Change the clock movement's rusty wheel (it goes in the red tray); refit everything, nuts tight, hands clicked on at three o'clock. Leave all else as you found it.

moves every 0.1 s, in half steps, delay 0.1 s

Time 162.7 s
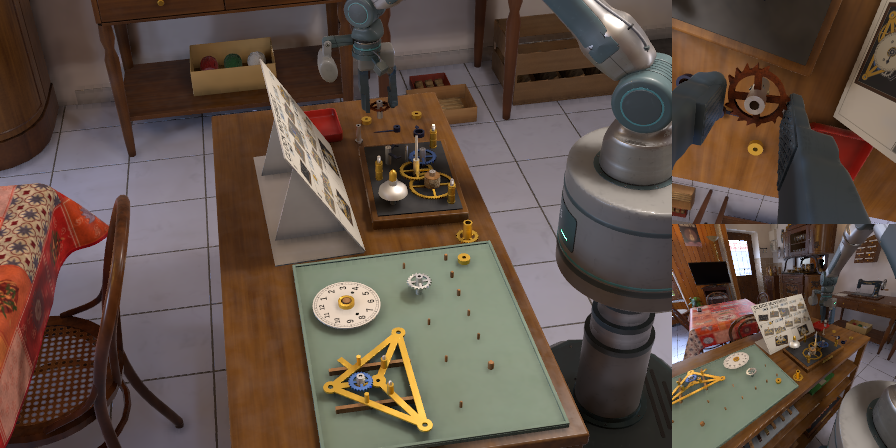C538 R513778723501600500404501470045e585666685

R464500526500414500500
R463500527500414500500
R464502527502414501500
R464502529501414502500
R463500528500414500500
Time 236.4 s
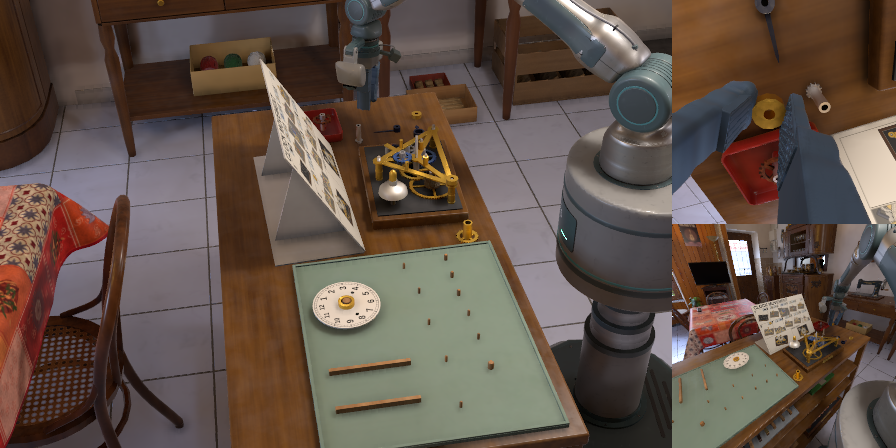C538 R513790742496600491468490406023e583680700

R512474435498414500500
R514474434498414500500
R515472433500414500500
R513472433500414498500
R514472434501414498500
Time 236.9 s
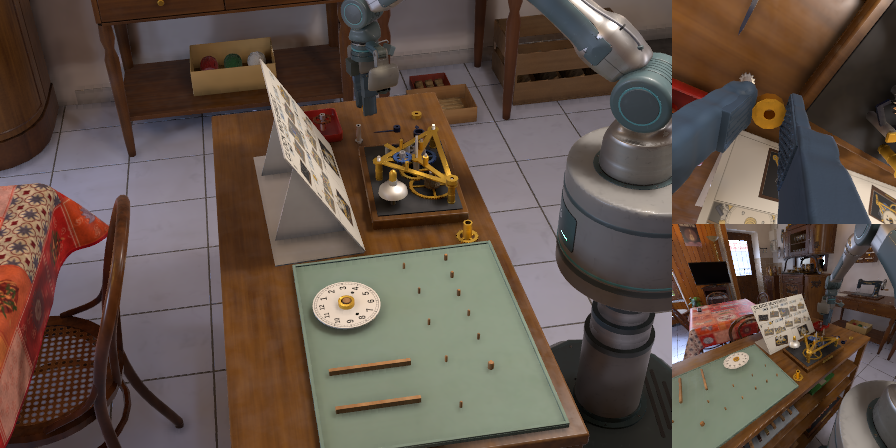C538 R516783723505600492552490415023e583669688

R512474435498414499500
R512472437498414499500
R511472436500414500500
R510474435500414500500
R511474435500414500500
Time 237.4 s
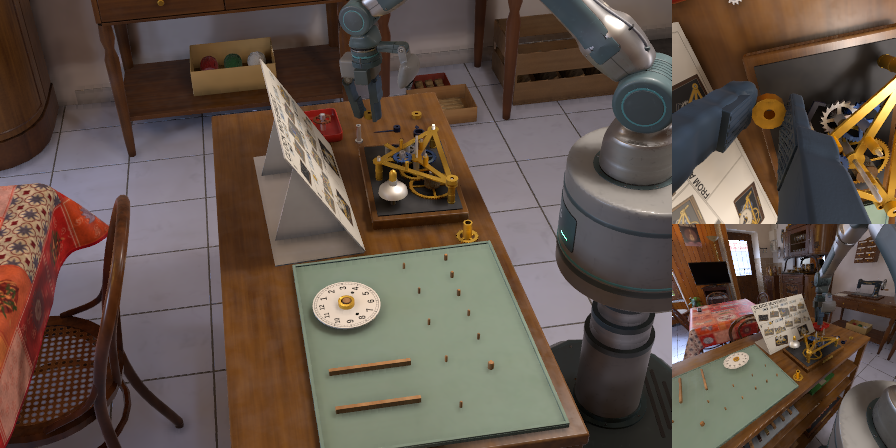C538 R519777706510599498597490478023e586660676

R510474436500416500500
R510472437500416500500
R512472437498414500500
R510474437498416500500
R509482440500422500500
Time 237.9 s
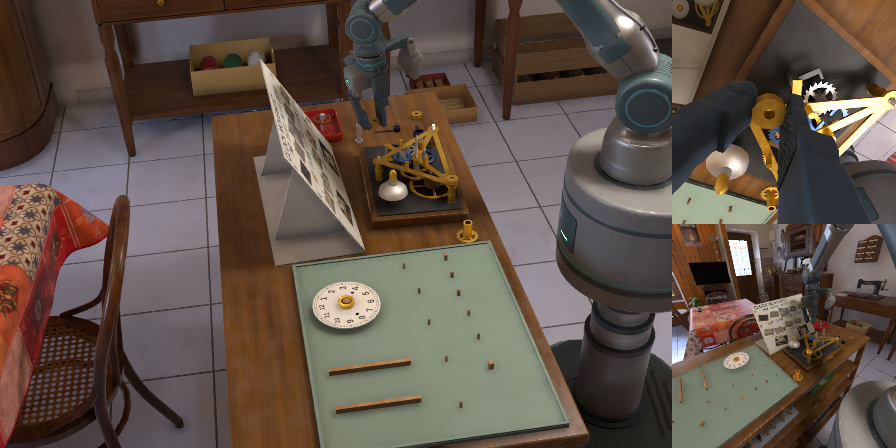C538 R521770690509599505584490554023e591652665

R508492450500434500500
R506512471500462500500
R503526489
R502522499
R502506499498500501500
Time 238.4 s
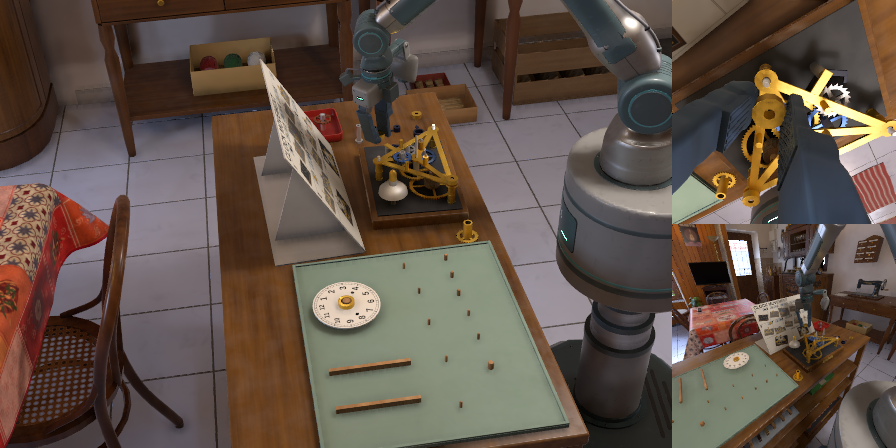C538 R522774683507599508563489577023e591651661

hold
R502498499500500500500
hold
R502500499
R502514499502500499500
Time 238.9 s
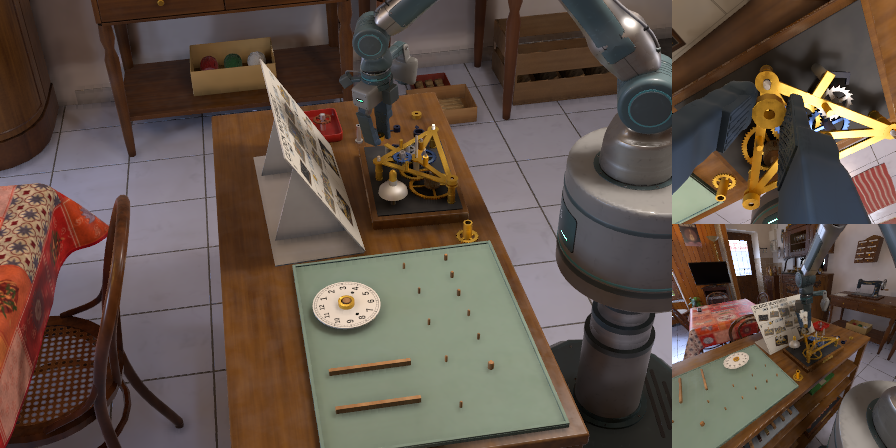C538 R522774683507599508563490577023e591651661

R502532499
R500540500503500497500
R500534500
R502526499
R502518499
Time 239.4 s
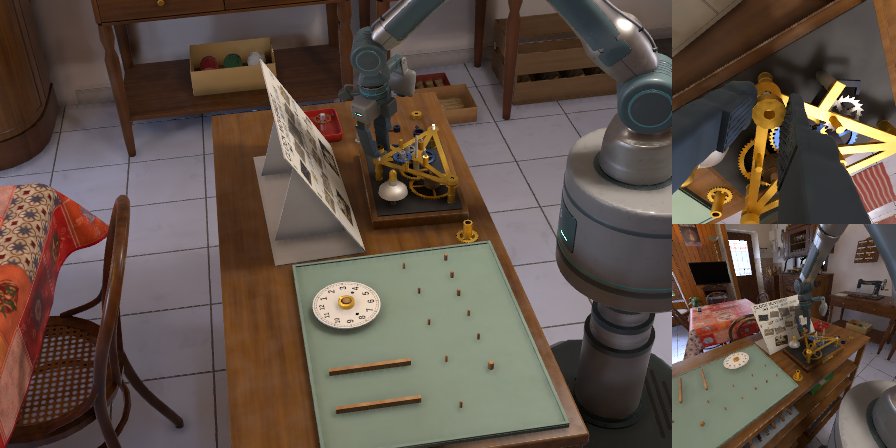C538 R521783683508599509563487577023e586656662

R503516497
R502516499
R502510499
R502502499
hold
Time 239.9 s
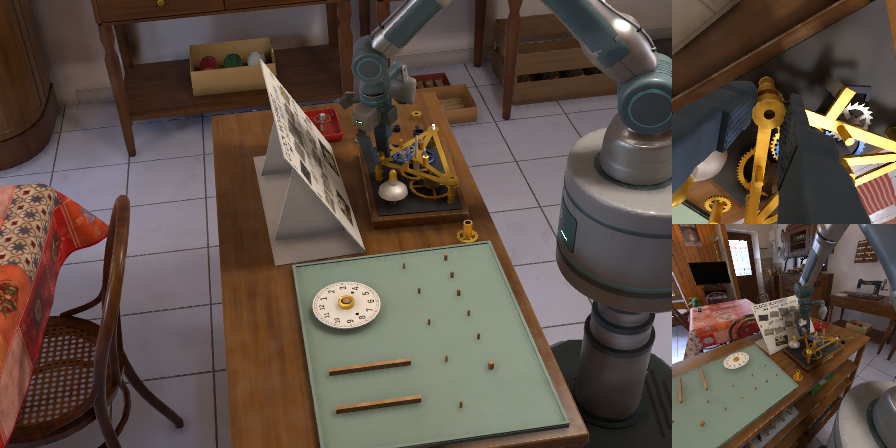C538 R521786683508599509563488577023e584657662

hold
R503500497500530500500
R506500495502562499500
R509500492501590499500
R509502489500606500500
R507502488500612500500
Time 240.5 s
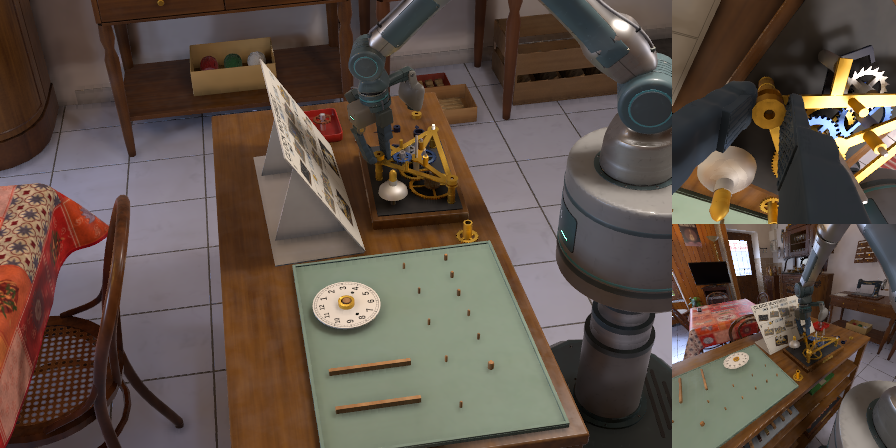C538 R522787682512599504592488538023e584658663

R504500487501614498500
R501500486500614498500
R499502488500614500500
R496502489500616500500
R494502490499616498500
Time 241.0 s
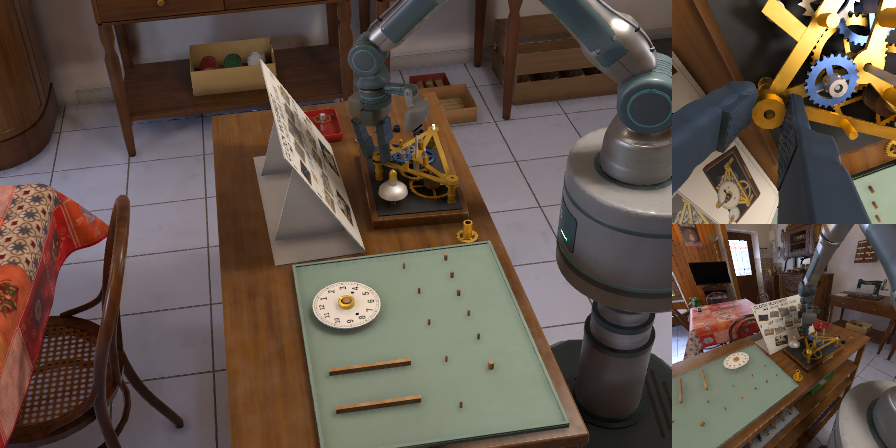C538 R522787678509599491573488432023e584658666

R493502493499614499500
R492502494500614500500
R491502496500614500500
R490500498498616500500
R492500500498616500500
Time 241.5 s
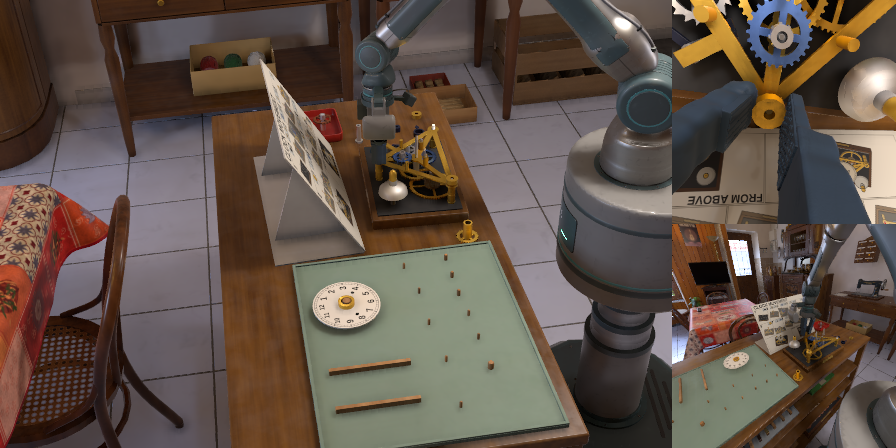C538 R519787677497599488478487403023e587656666

R493502504500614500500
R494502505499614498500
R495502506498614501500
R498502509500614500500
R500502509500614500500
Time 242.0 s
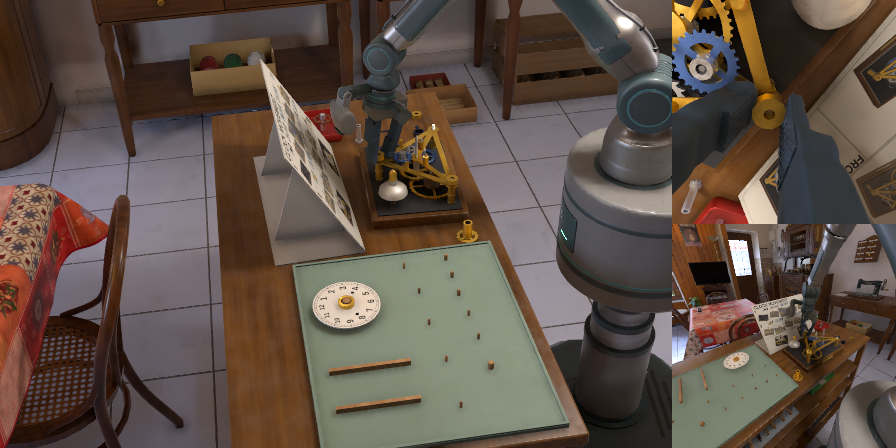C538 R516787680488599497405488470023e588654665

R501502509499614502500
R503502510500614500500
R507502509500614500500
R509500508501612502500
R509500507501598502500
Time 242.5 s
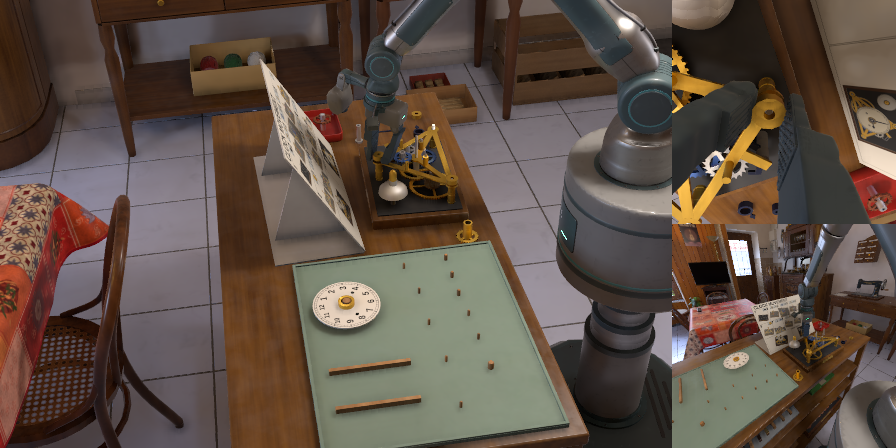C538 R517787682490599508420488558023e588654663

R508500503500578500500
R504500501500546500500
R503500499502518501500
hold
hold
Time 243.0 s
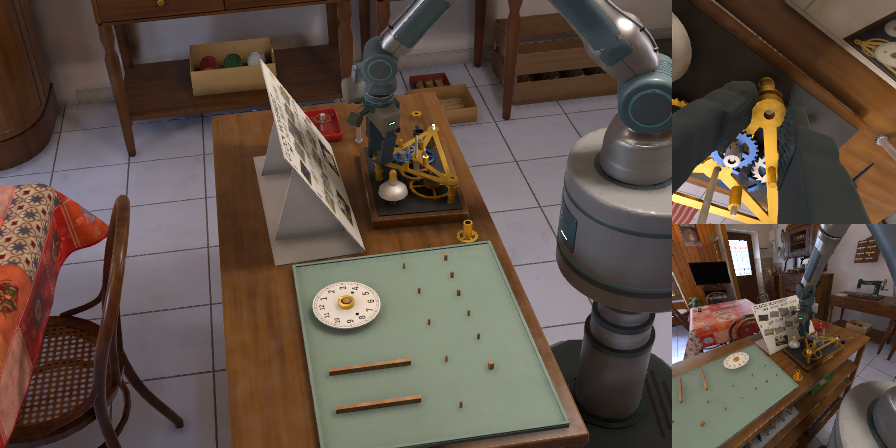C538 R518787683495599511455488589023e587655662

R501502498500500500510
R501502498500500500508
hold
hold
R502496496500494500500
R498492499498470499500
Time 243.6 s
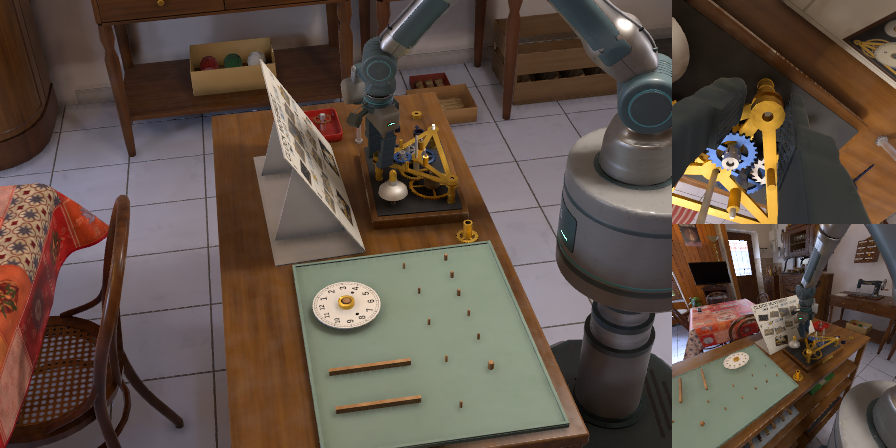C538 R518787684495599511456488589031e587655662

R494488499496440498500
R491488495497412498500
R492494488497396500500
R494496484498388501500
R498496485500386500500
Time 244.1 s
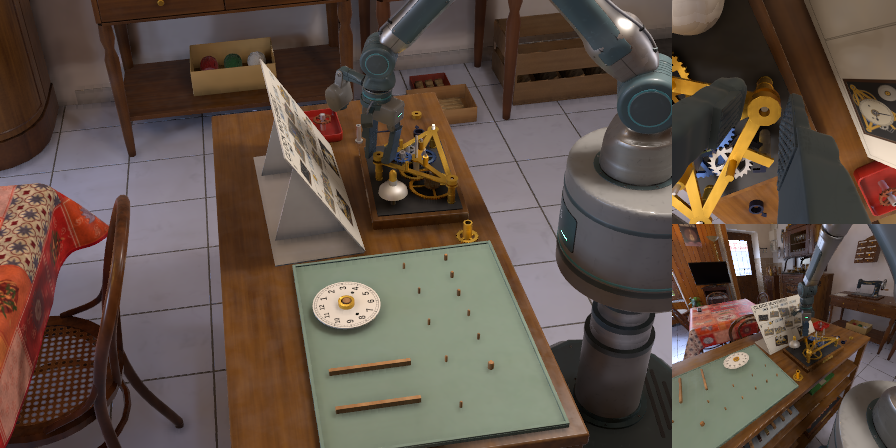C538 R516786682491600505413490548031e588655663

R501496483500386500500
R505498484500386500500
R508498483500386502500
R511498485497388501500
R514498488498388499500
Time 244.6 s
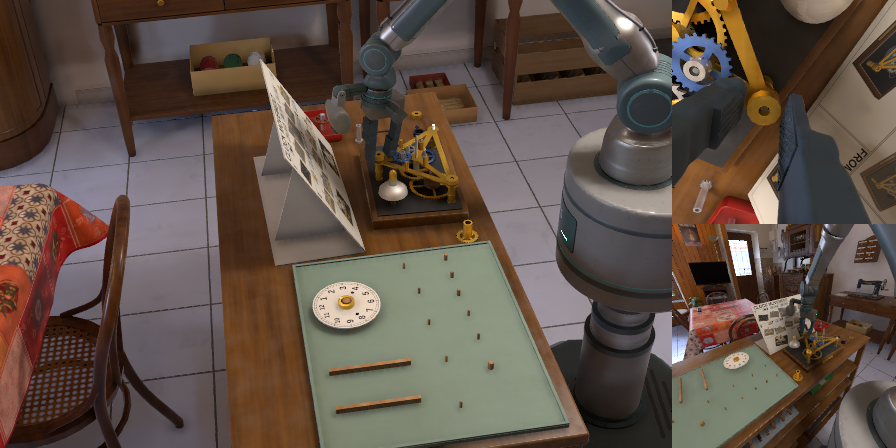C538 R516786678491599495415490449031e588655664

R514498491500386500500
R517498493500386500500
R520498496500386500500
R518498500500386500500
R518498502500386500500
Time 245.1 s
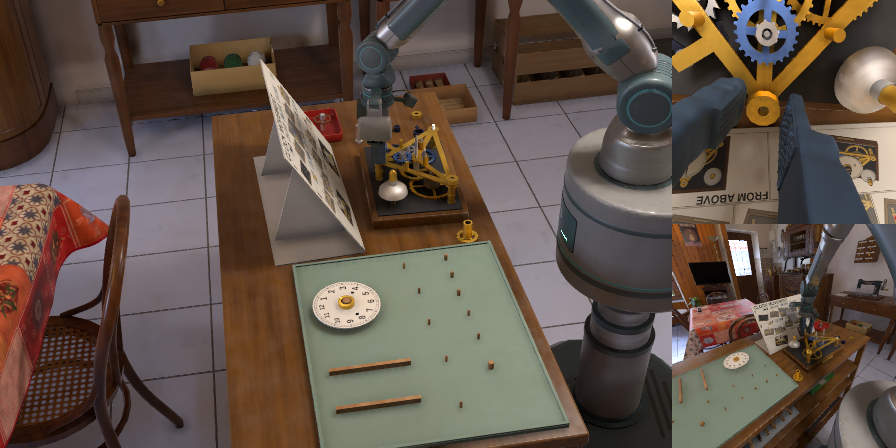C538 R520786676500599490501490401031e587656665

R517498506500388500500
R514496508500388500500
R512496511501388498500
R509498513501386499500
R506498515500386500500
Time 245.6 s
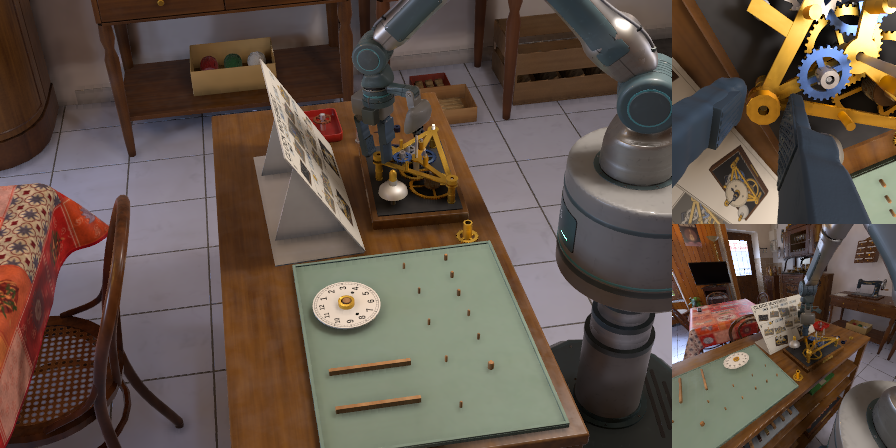C538 R523786679509599496591490460031e585657664

R503498516500388500500
R500498516500388500500
R497498514500390500500
R493500508502404501500
R491504504502422501469
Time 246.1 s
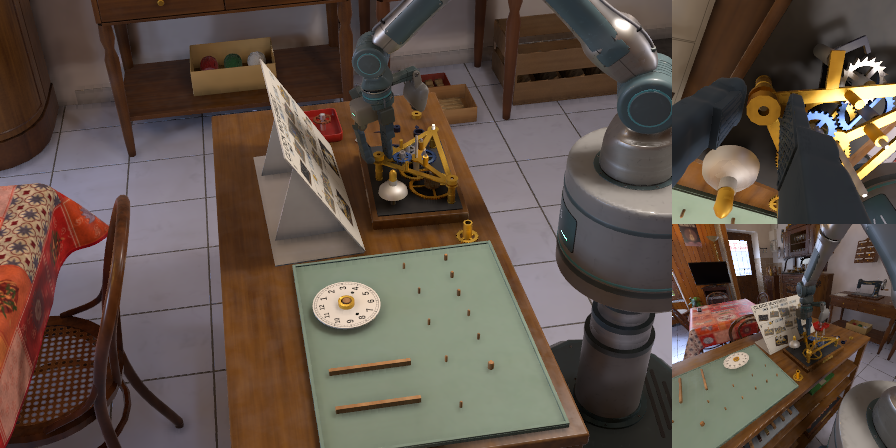C538 R523786683509599505582490557031e585657663

R494502501500456500500
R499500499500484500500
hold
hold
hold
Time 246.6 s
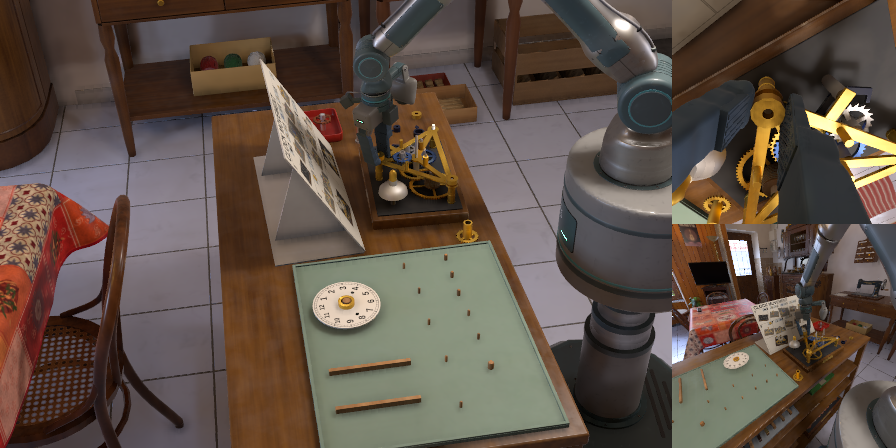C538 R522787683507599508562489577025e585657663

R503498497498506501500
R503498495498532501500
R504498492500560500500
R506498489500586500500
R504498488502604501500
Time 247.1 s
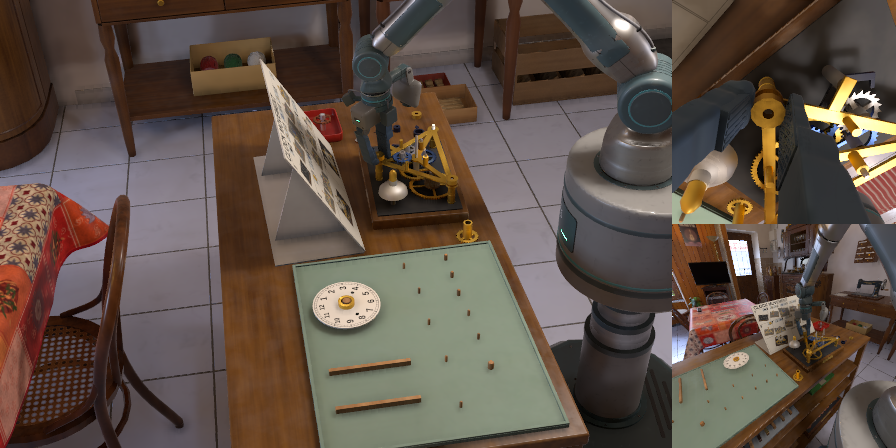C538 R522787682509599506583489555024e584658663

R503498486500614500500
R500498485500614500500
R497498488500614500500
R494498489500614500500
R492498490500614500500
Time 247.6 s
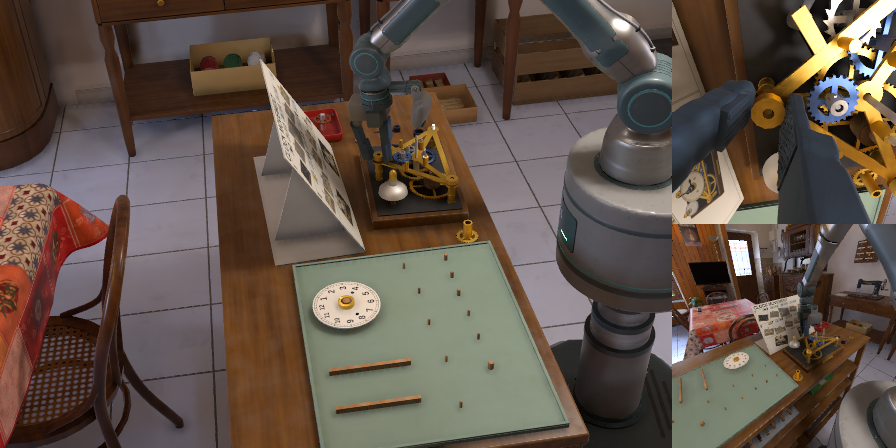C538 R523787679510599497594489467024e584658665

R492498491500614500500
R490498495500612500500
R489498498500612500500
R489498500500614500500
R491498502500614500500
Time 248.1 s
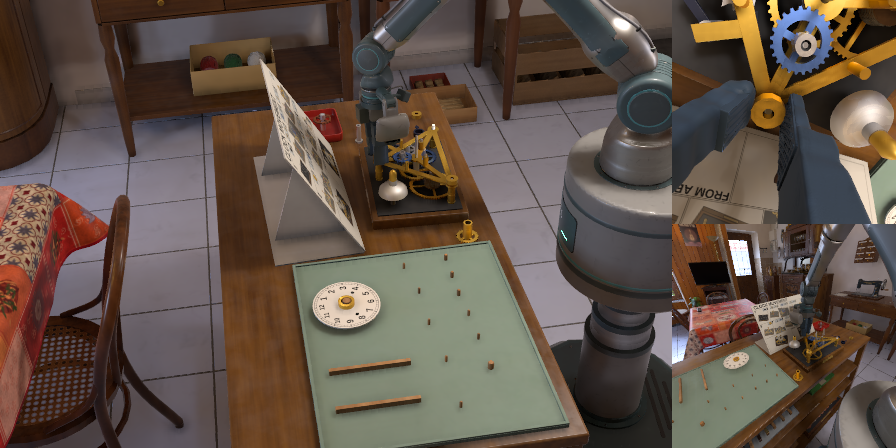C538 R520787677501599490509490401024e586657666

R492498504500614500500
R493498506500614500500
R495498509500612500500
R497498510502612499500
R501498511501614498500
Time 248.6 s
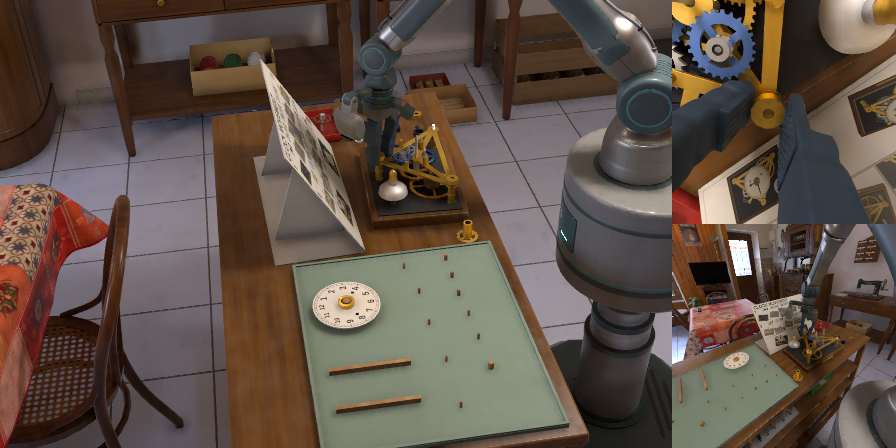C538 R517787679492599494419490443024e587655665

R503498511502614501500
R505498510502612501500
R507498509500612500500
R509498509500614500500
R511498507500612500500
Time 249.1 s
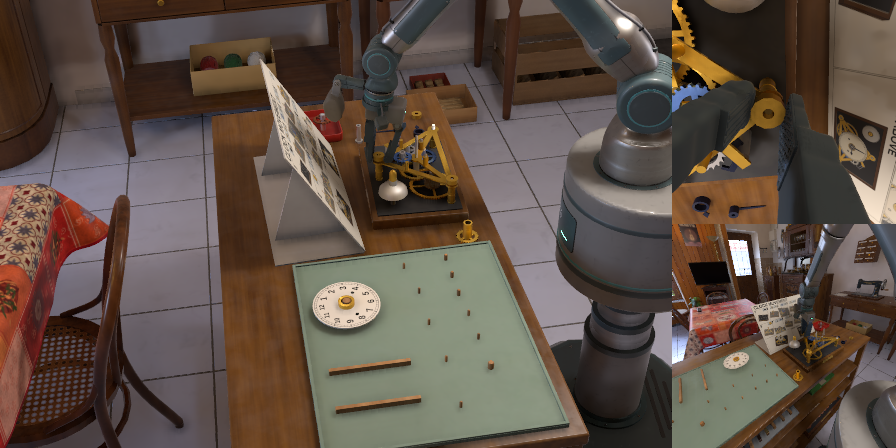C538 R516787682491599504410490541024e588655663

R512498505502598499500
R511498501501576499500
R508498499500544500500
R505498496500516500500
hold
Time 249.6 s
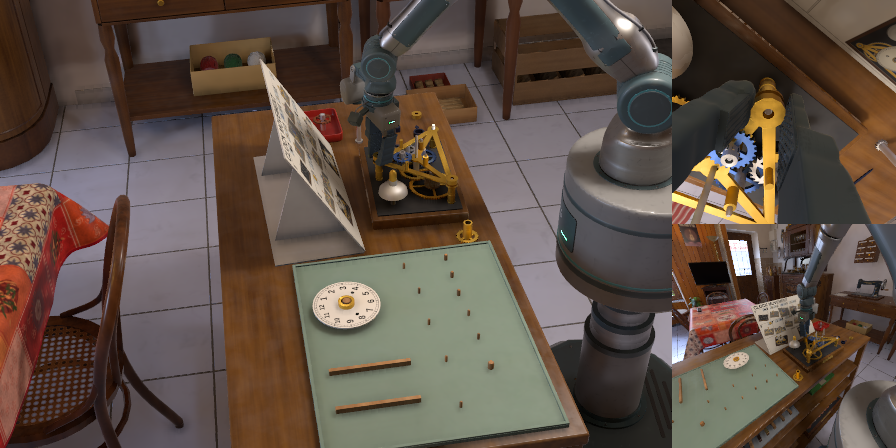C538 R518787684495599509455490589024e587655663

hold
R504498496500500500510
R504498496500500500506
hold
hold
R503498495500492500500
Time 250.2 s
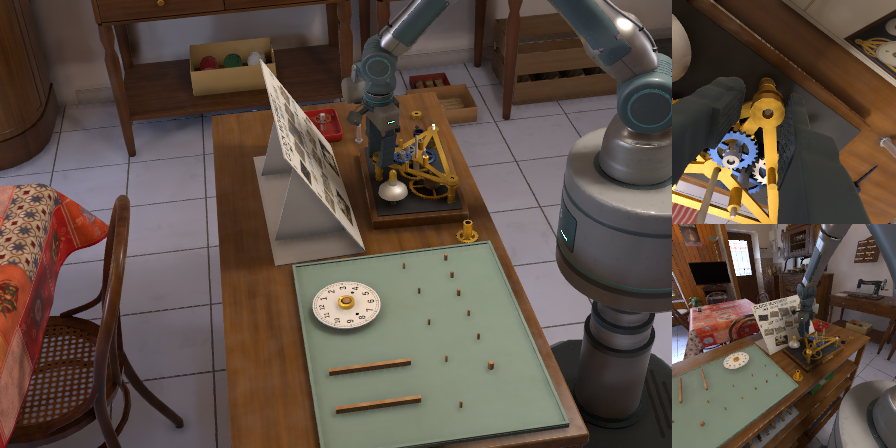C538 R518787684495599509456490589030e587655663

R497494496501468498500
R492490498500438500500
R490492494500412500500
R493496489500394500500
R494498484500388500500
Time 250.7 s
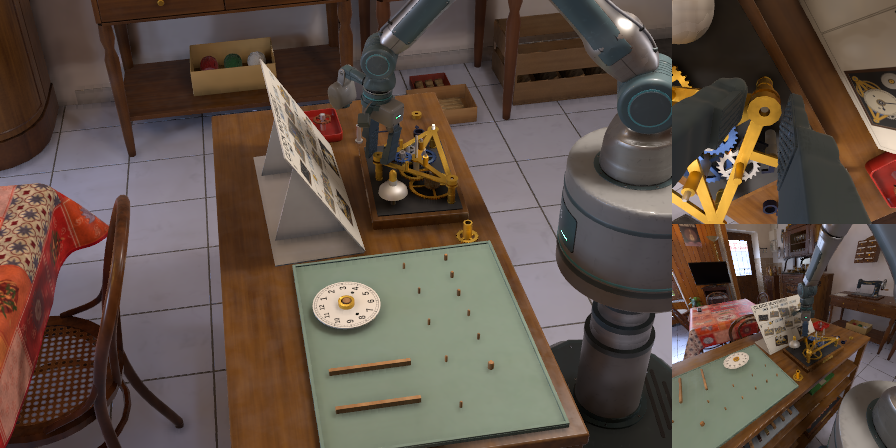C538 R516786682491599505413490548030e587655663

R497496483498386501500
R501496483498386501500
R505496484500386500500
R508498483500386500500
R510498484499388502500
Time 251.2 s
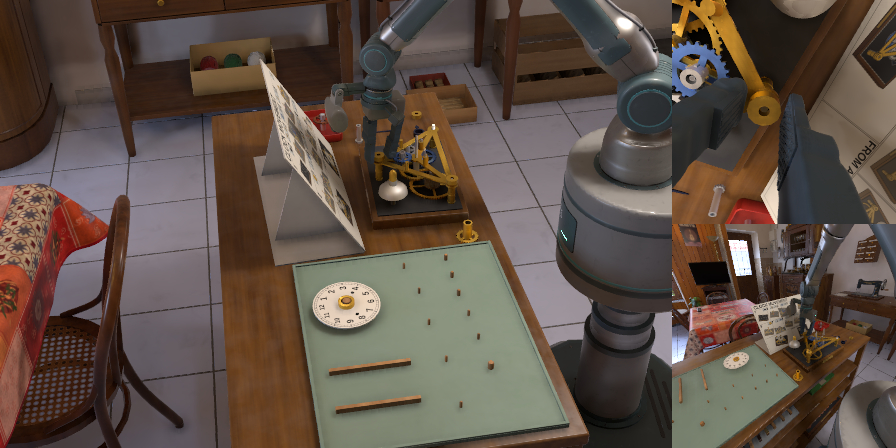C538 R516786679491600496410490458030e588655664

R514498488499388502500
R517498491500386500500
R517498493499386498500
R518498496499386498500
R518498500500386500500
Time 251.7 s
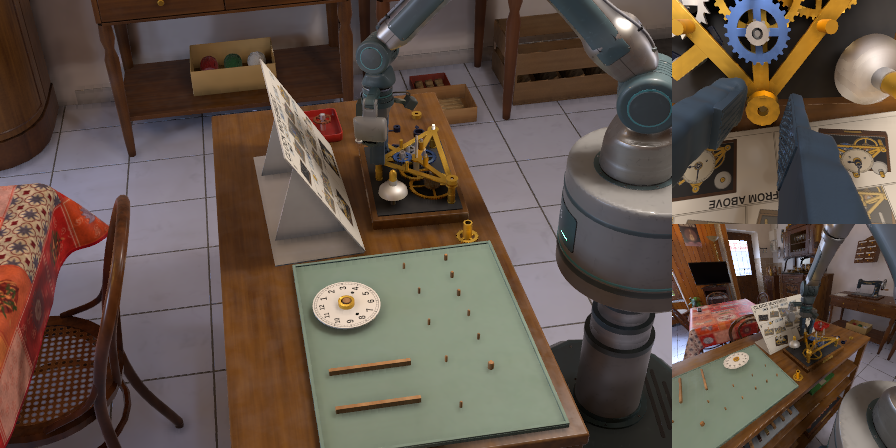C538 R519786676499599490490490401030e587656665

R518496504500388500500
R517496506500388500500
R514498508500386500500
R512498511500386500500
R509498513500388500500
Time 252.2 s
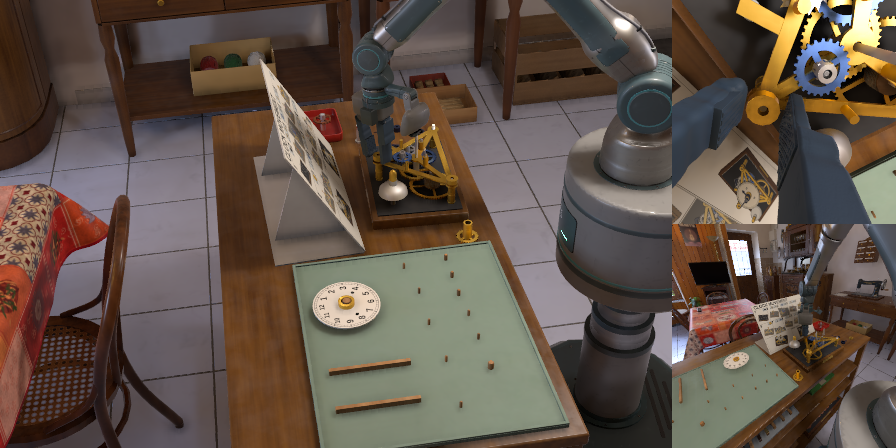C538 R523786678508599494581490442030e586657665

R506498515500388500500
R503498516502386499500
R499498514502386500500
R497498512500390500500
R493500508500404500500
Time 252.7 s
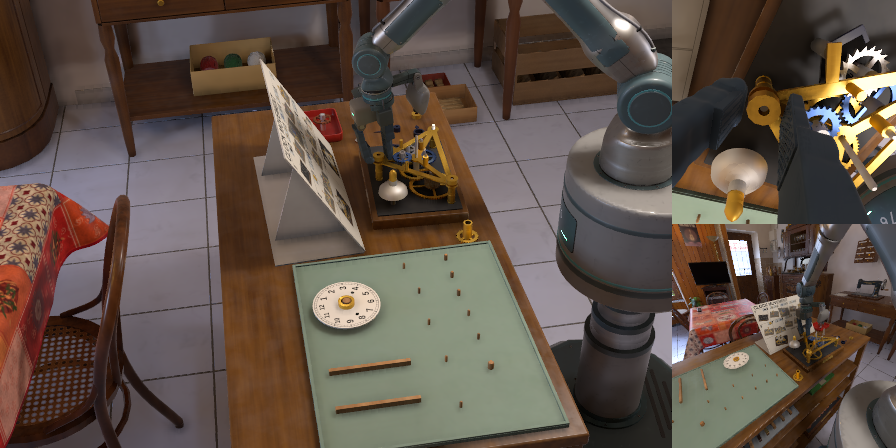C538 R523786682509599505586490550030e585657663

R491504504500424500469
R494502501502456501500
hold
hold
R504496499500506500500
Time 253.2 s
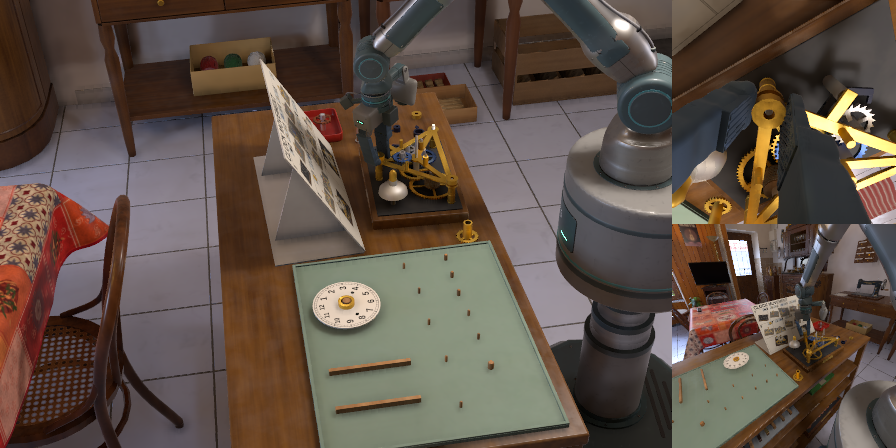C538 R521787683507599508563489577023e585657663

R505496496500530500500
R505496493500560500500
R506496489500588500500
R506496487500606500500
R503498486500612500500
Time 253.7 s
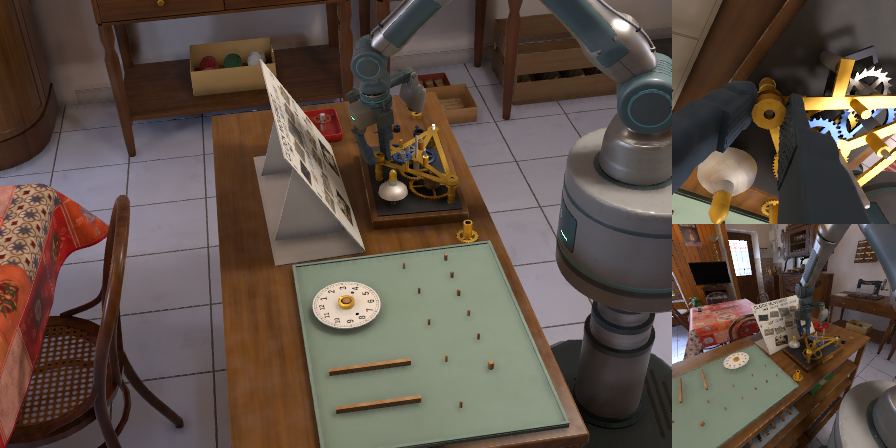C538 R522787682510599504592489538023e584658663

R501498488500612500500
R499496488500612500500
R496496488500614500500
R494496489500614500500
R492496491500612500500
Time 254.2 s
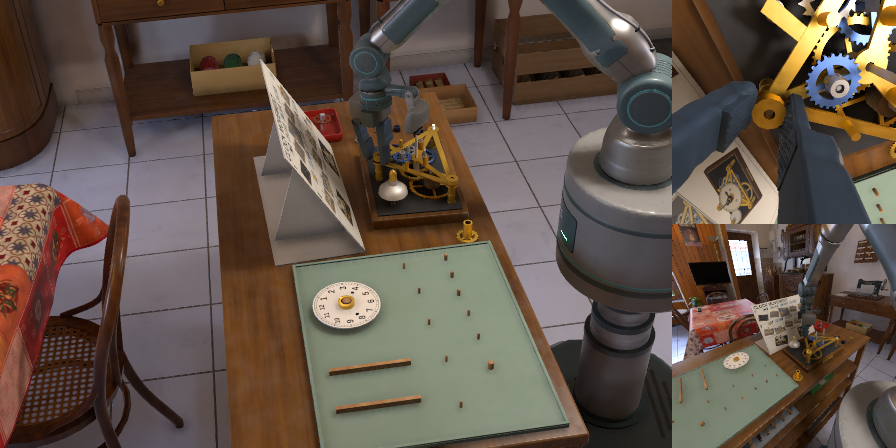C538 R522787679508599494579489439023e584658665

R492496494500612500500
R491496496500614500500
R490496498500614500500
R492496500500612500500
R492498502502612500500
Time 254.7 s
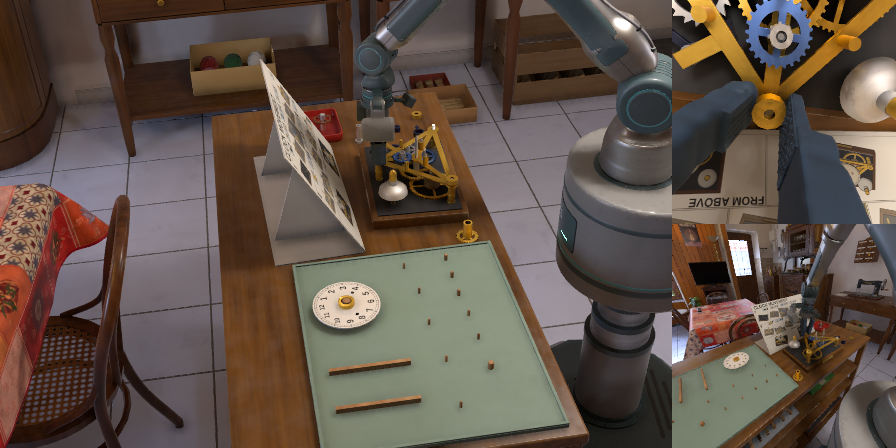C538 R519787677497599490478489403023e586656666

R493498506502614500500
R494498507500614500500
R496498508500612500500
R499498510500612500500
R501496510500614500500
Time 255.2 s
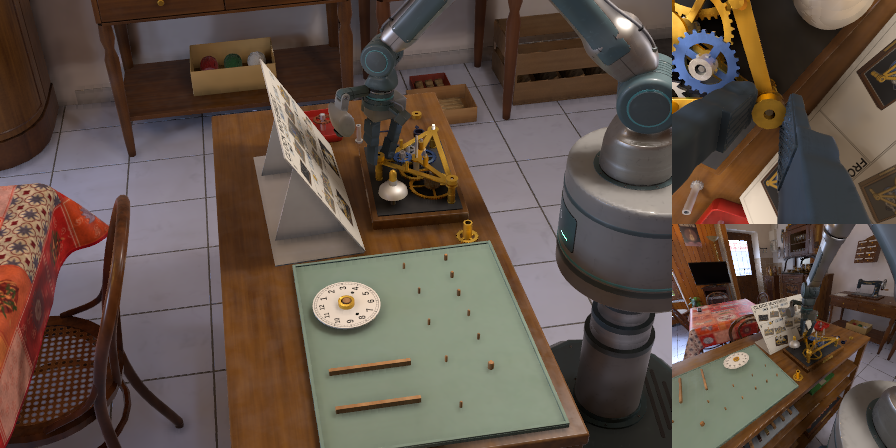C538 R516787679491599496409490461023e587655665

R503496509500614500500
R507496509500612500500
R509498509500612500500
R511498507500610500500
R510498506500598500500
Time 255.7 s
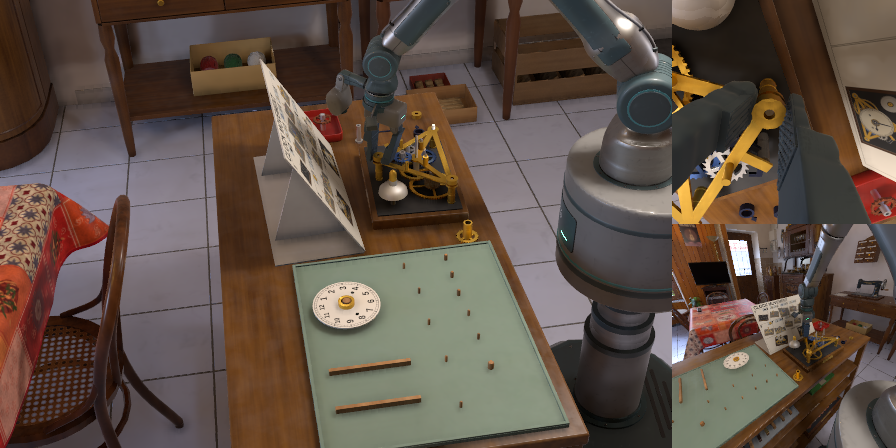C538 R517787683492599507426490566023e587655663

R510498502500578500500
R507496501500546500500
hold
hold
hold
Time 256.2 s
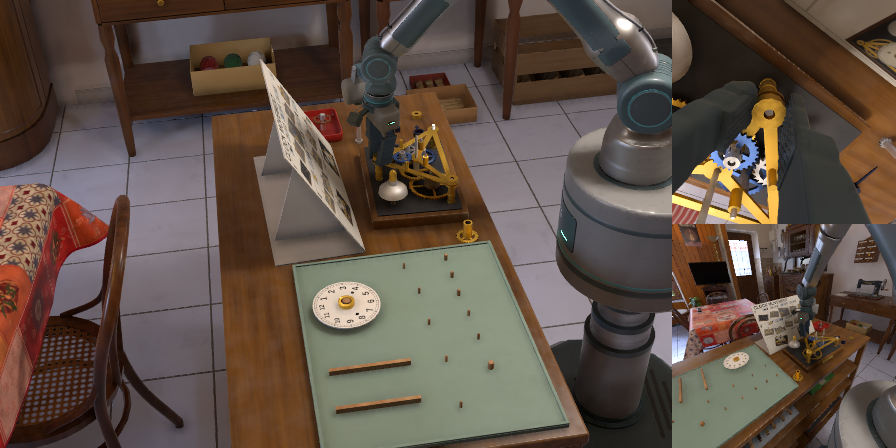C538 R518787683495599509456490589023e587655663

R504496497500500500510
R504496497500500500508
hold
hold
R499496497500482500500
R494492499500454500500
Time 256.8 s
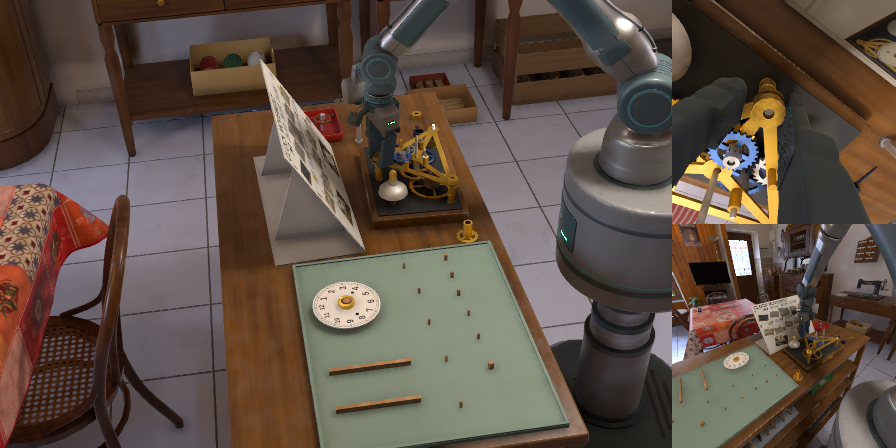C538 R518787684495599509455490589031e587655663

R490490497500426500500
R490492493500402500500
R493496487500390500500
R496498483500388500500
R499498483500388500500
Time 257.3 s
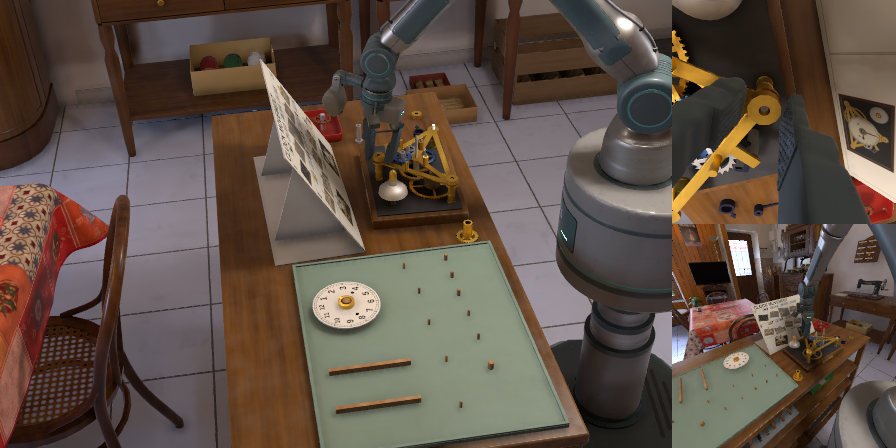C538 R515786681490600502402490519031e588655664

R502498481498386500500
R506496482498386500500
R510496484500386502500
R513498486499386502500
R516498489500386500500
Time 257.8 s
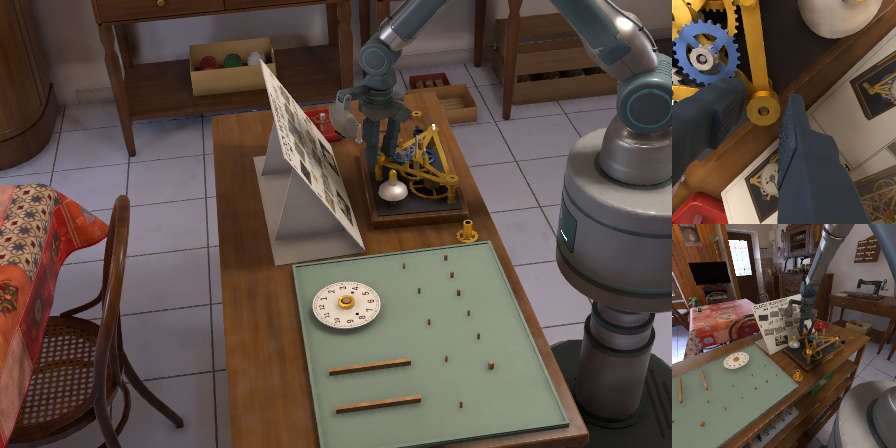C538 R517786677493599492434490425031e587655665

R515498492500386500500
R518498495499388498500
R518498498499388498500
R518498500500386500500
R518496504500386500500
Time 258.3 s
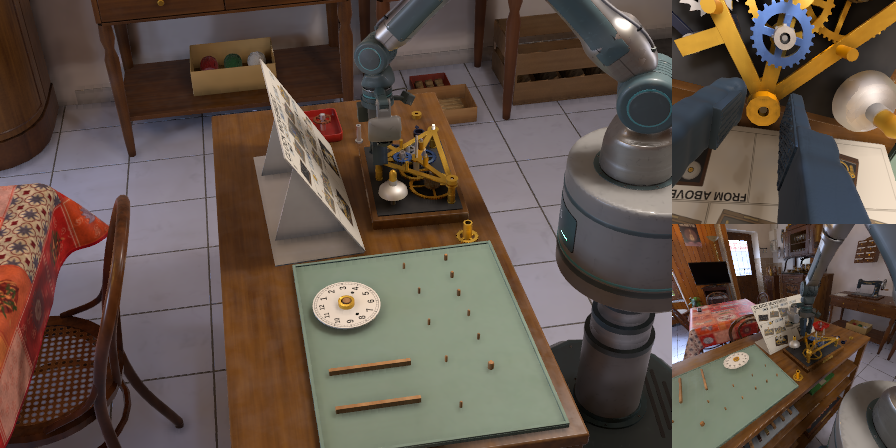C538 R520786676502599490521490403031e586656665

R516496508500388500500
R513498510500388500500
R511498512500386500500
R508498514500386500500
R505498515500388500500
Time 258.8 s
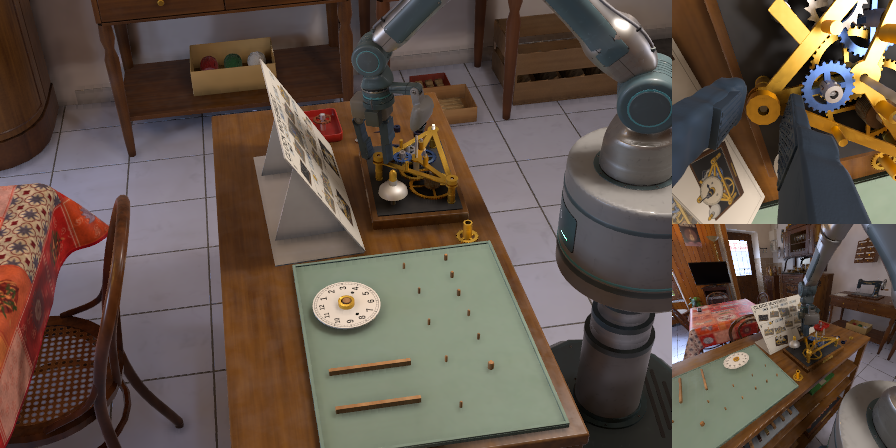C538 R523786679510599496595490470031e585657665

R501498516502388500500
R498496514502388500500
R496498511500396500500
R492504508500410500500
R492504502500438500469
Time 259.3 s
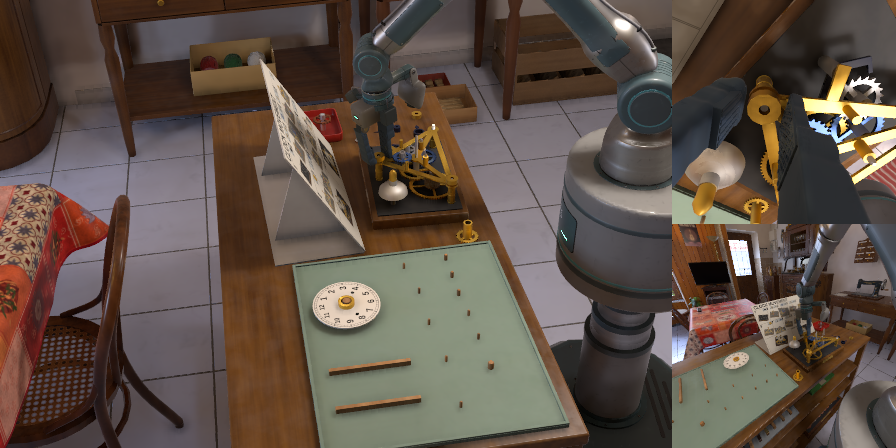C538 R522787683508599507572490569031e585657663

R496502499501472501500
hold
R502498499
hold
hold
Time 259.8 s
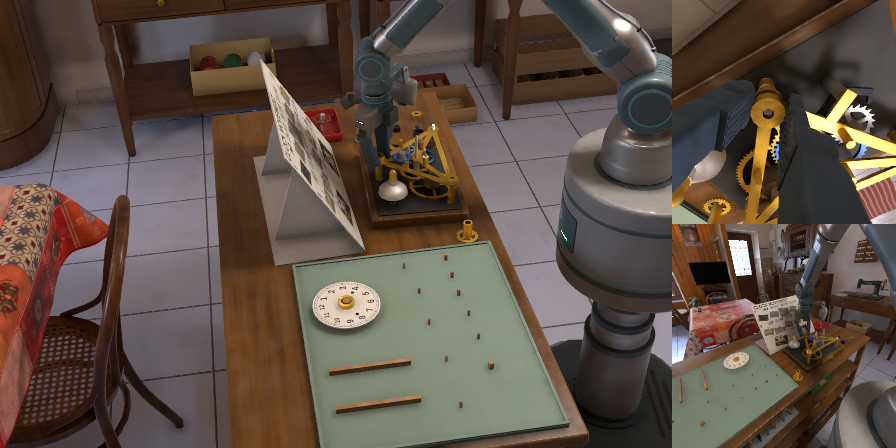C538 R522787683507599508563489577024e585657663

R503498497500518500500
R505498493500546500500
R505498490499578501500
R504498487499600501500
R504498486500612500500
